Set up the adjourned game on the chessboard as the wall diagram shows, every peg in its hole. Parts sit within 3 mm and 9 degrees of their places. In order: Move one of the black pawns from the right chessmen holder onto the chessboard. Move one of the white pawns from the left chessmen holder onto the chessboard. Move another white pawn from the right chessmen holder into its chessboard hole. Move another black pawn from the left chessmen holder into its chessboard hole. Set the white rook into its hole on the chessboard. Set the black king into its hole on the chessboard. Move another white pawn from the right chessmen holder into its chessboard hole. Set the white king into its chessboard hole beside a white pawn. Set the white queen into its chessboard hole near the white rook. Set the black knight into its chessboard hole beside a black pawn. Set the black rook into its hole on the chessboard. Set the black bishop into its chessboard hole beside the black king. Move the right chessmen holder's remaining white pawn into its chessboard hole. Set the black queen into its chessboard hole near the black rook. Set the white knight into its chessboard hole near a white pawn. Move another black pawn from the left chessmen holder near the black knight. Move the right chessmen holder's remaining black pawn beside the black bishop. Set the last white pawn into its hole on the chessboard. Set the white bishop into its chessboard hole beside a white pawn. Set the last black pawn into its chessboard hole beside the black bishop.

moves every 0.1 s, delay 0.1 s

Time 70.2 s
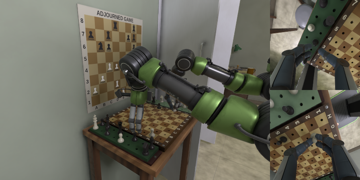C516 R544569415507599493553490416003t500488645i512509647m488508646e630535385 L498567365495599491523510597017t500518645i512484647m488484647e564534304

Rt500501500
Ri500499499
hold
hold
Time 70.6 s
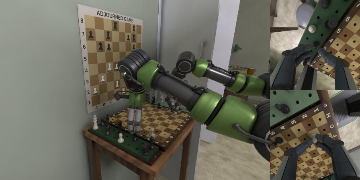C516 R544571414507599492553490416003t500488645i512509647m488508646e631535385 L497569365496599490522511597017t500518645i512484647m488484647e564534304

Rm500501501
L501500499
R501502498502499501500 L500504499
R501505497504499503500 L500510499
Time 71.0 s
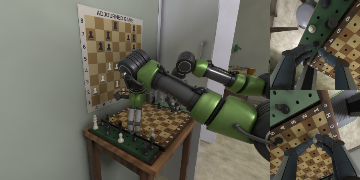C516 R544571414507599492553490416004t500488645i512509647m488509647e631535385 L497569365496599490522511597017t500518645i512484647m488484647e564534304

R502508497i500499500 L500514499
R502511498 L501515499t500497501i500502500m500502500
R501514499501500501500 L501513500t500498499i500503499m500503499
R501517499 L501509500t500498500i500504500m500504500
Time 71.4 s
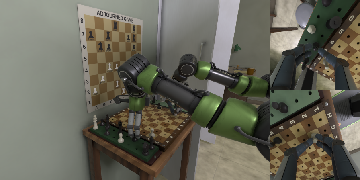C516 R544573414505600496554494416004t500488645i512510647m488510647e633536384 L497572364496599490522511597017t500518645i512484647m488484647e564534304

R501515500i500499500 L501505501i500501500m500501500
R501511500t500499500i500499499m500501500 Lt500496499i500502499m500502499
R502506499t500497500i500500499m500503500 L501501501t500498500i500503500m500503500
R503501498t500495501i500501499m500504500 L500499501t500499500i500501500m500501500
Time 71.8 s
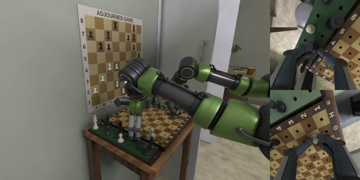C516 R544576414504600496554494416005t500489645i512513647m488510647e634536384 L497574364496599490522511597011t500515645i512487646m488487646e565534304

R503496498t500494501i500503500m500505500 L500495501t500498499i500503499m500503499
R503490498t500493501i500505500m500505500 L501488501t500501500i500501500m500501500
R503479499t500493501 L501482503t500497499i500502499m500502499
R504469501500501500500t500496501i500502500 L502478508t500495499i500504499m500504499
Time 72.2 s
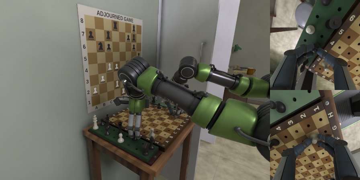C516 R544576413505600496554494416014t500484645i512515647m488514647e634536384 L497574365496599490522511597007t500513644i512489646m488489646e564534304

R510461507501503501500t500500501 L502478520t500493497i500505498m500505498
R519459514501505501500t500502500 L501479533t500495498
R530465522501508501500 L501484547i500506498m500503499
R539474528501510501500t500499500i500502500m500503500 L501488558
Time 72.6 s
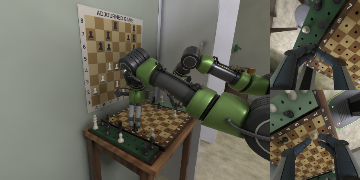C516 R547564416504600496551495414018t500481646i512517647m488517647e634536384 L497567371496599490522511597000t500509643i512491645m488494644e562533307

R545485532502511501500t500498500 L502493564t500498500i500503499m500500501
R547494534502512502500m500502500 L503498567t500501501i500501500m500498501
R547503533503512502500 L503503564t500499500
R545510531503511502500 L502508559i500502499m500499500
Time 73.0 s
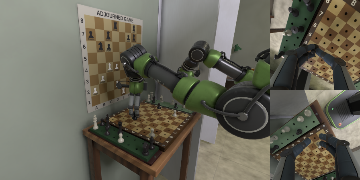C516 R560559426502600497541497409022t500480646i512519647m488519647e640536384 L497565390496599489522511597000t500509644i512491646m488494645e555528318

R538515526502509501500 L502512549t500497499i500503499m500501500
R530518520502507501500 L501514538i500504498m500502499
R520517513501505500500 L501514524
R511515507 L501512513t500496498i500505498m500502499
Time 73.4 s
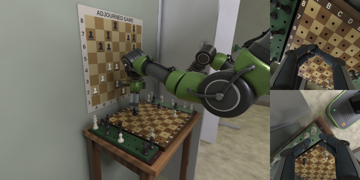C516 R571564435500600499532499405022t500480646i512519647m488519647e648536380 L497569406496599489522511597000t500508643i512491646m488494645e551523328

R505509503 L501508505t500499500i500503500m500500501
Lt500501501i500501500m500498501
L501501500500500500500
hold
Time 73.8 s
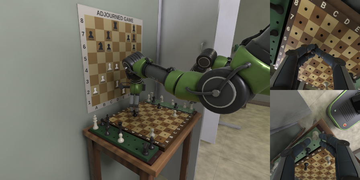C516 R573567436500600499530500405022t500480646i512519647m488519647e650536379 L497571408496599490522511597000t500509644i512491646m488494645e550522330

hold
hold
R500506499 L498501500498500500500
R500513498501500500500 L497502501497500501500
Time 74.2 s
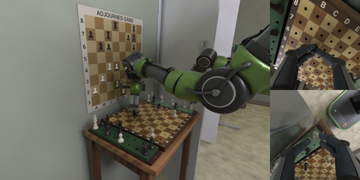C516 R573567436500600500530500405022t500480646i512519647m488519647e650536379 L497571408496599489522511597001t500510644i512491646m488493645e550522330

R501518498 L497503502
R501520499t500501500m500499500 L499504501
R501516499t500504498i500497499m500497499 L499506500
R500511499t500504500i500497500m500496500 L500510500
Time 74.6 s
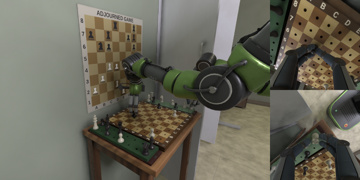C516 R573572436500600500530500405021t500480646i512519647m488519647e652536378 L496573409495599487522514597001t500510644i512491646m488493645e549520332

R500506500t500505500i500495500m500495500 L500514499
R500502501m500495500 L501517499
Rt500505500i500495500m500495500 L501514499t500502500i500499500m500498501
R500499501t500502500i500498500m500499500 L501512499t500505501i500496500m500495501
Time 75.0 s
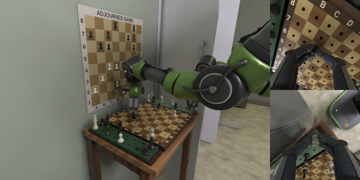C516 R573574436500600500530500405011t500485645i512514646m488513647e652536378 L495575409495599487522514597002t500510644i512490646m488491645e549520332

R499495501t500504499i500498499m500497499 L501508498t500507501i500495500m500493501
R499490500t500506497i500495498m500495498 L500503498t500507501i500496500m500493501
R497483497t500509497i500494498m500493498 L499496497t500509502i500497500m500495501
R494479492t500507497i500494498m500494498 L499489496t500510503
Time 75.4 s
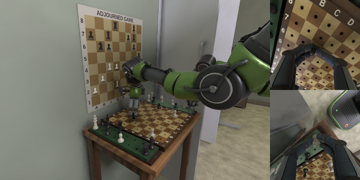C516 R573573436500600500530500405005t500489645i512512646m488511646e651536378 L496576409495599487522514597010t500511643i512484646m488485646e549520332

R487478482 L499479496500499500500t500510503m500499500
R480480473i500494498m500495498 L496470495500498500500t500504502
R472484463 L488465490502494500500t500499500i500501500
R466488456 L478464483503490499500t500497499
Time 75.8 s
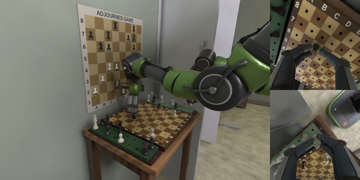C516 R569567431500600501530501405004t500490644i512512646m488510646e650536380 L495571408495599487521514597021t500521646i512483646m488483646e549520332

R462492452 L469468477504487499500t500497499
R461496450 L464473472505484499500t500499499i500499500m500499500
R460499449 L461478471506483499500
R461502450 L460483470506482499500
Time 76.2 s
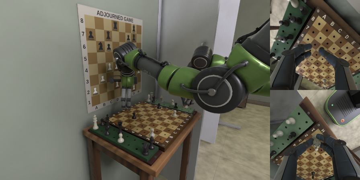C516 R559564419500600501530501405004t500490644i512511646m488510646e644536382 L487562402497599490510510599018t500518645i512484646m488483646e546520329

R463505451 L460487470506483500500
R465508454 L461492470505483500500
R470512461 L465499473505485500500
R476514469 L471505477504487500500
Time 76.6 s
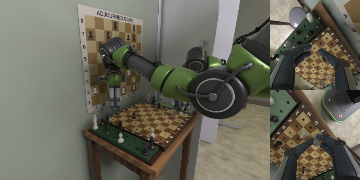C516 R546566402500600501530501405004t500490644i512511646m488510646e635536382 L474557392499600497489503599019t500518645i512483646m488482646e542521324

R485514480 L480508484503491500500
R491512488 L489509490502494500500
L495506496
L499504498
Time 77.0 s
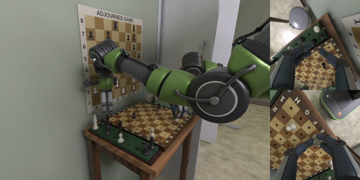C516 R541570395500600501530501405004t500490644i512511646m488510646e631535381 L468560387500600500479500598019t500519645i512482646m488482646e540521321

hold
hold
hold
hold
R502502501496501500500 L502506500
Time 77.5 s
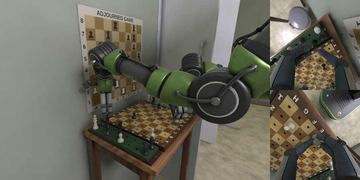C516 R541571395500600500530500405004t500490644i512511646m488510646e630535381 L467561387500600500478500598019t500519645i512482646m488482646e541521320

R502505503493501499500 L502513501499500500500
R502508503 L502520501
R501511503 L501521501t500498500i500502500m500502500
R501513501498500500500 L501517500i500502499
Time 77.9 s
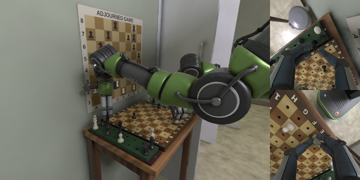C516 R541573395501600495529495405004t500490644i512511646m488510646e630535381 L467565387500600500479500598019t500518645i512483646m488482646e541522320

R501514500t500504499m500496499 L501512499i500503500m500503500
R502513500t500501500i500498500m500499500 L501507500t500496500i500504500m500505500
Rt500499500i500501500m500501500 L500503502
R502508499t500498500i500503500m500503500 Lt500496500i500504500m500505500
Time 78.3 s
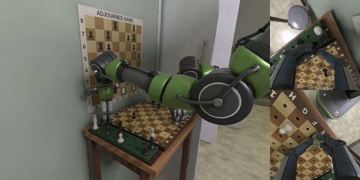C516 R541575396501600494529494405004t500489645i512512646m488509646e631535381 L468569387500600499479500598012t500515645i512486646m488486647e541522320

R502504499t500497500i500504500m500504501 L499499502t500501500i500500501m500501500
R503496499t500496500i500503500m500504501 L501494501t500497499i500502499m500503499
R503488498t500493501i500506501m500507501 L502488500t500496499i500504499m500504499
R502478498t500492501 L505482503
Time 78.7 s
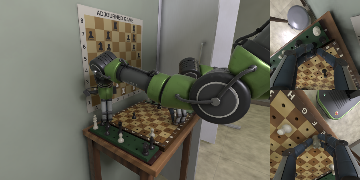C516 R541576395501600494529494405012t500485645i512516646m488514646e631535381 L467568388500600499478501598007t500513645i512488646m488489646e541522321

R501469500t500495500i500502500 L508479509t500495499i500504499m500504499
R502460509t500498500 L514479521t500494498i500505498m500504498
R505456520500501499500 L521481532t500493498i500506498m500505498
R508461536499501499500 L528485544i500507498m500506498
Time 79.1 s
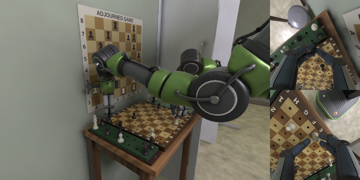C516 R542567396501600494529494405022t500479645i512519646m488519647e629535381 L469563391500600500478500598003t500511645i512489646m488491646e541521322

R511470548499502499500 L534488552
R513482557499502499500 L538491558t500494497
R513491562499503499500t500503501i500498501m500497500 L540494560m500504498
R513498564499503499500t500502500i500499500m500497499 L540496561t500495498i500505498m500503499
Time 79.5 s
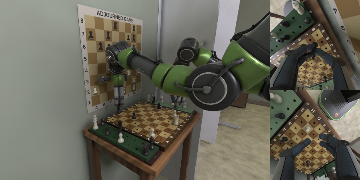C516 R544558408502600493528492404022t500480645i512519646m488519647e627534384 L477560404500600499479501598002t500510645i512490647m488492646e543519329

R513503565499503499500t500502500i500498500m500498500 L540499561t500496499
R514508564499503499500t500503499i500497499m500497499 L540501561i500506498
R514511563499503499500t500501500i500499500m500499500 L539504560t500495498
R513514560 L537506557i500505498
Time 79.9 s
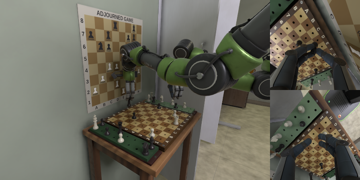C516 R547559430503600491524490403016t500483645i512516646m488516646e625534389 L490559426500600499478501598003t500511645i512490647m488492646e545514339

R512517555500502499500m500501500 L535508552t500496498i500504498
R510519546500502499500 L530510544t500497499m500502499
R508519535 L524512535
R505516523 L516512523t500496499i500505498m500503499
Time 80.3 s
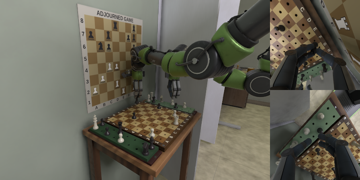C516 R550564447504599489522489403017t500483645i512517646m488517646e623533394 L500562443500600499478501598003t500511645i512489646m488492646e547507350

R503513513 L510511513t500495498i500506498
L505507505501500500500
hold
hold
